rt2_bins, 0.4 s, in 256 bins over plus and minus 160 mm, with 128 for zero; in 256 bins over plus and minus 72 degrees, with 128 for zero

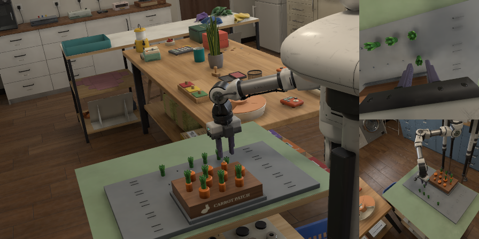R 800 -53 81, 0 0 -100, -17 -98 0, 32. Base. Camera -287 671 784, 82 -42 -39, -50 -86 -12

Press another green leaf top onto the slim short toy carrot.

0 128 128 111 128 128 128 180 128 128 128
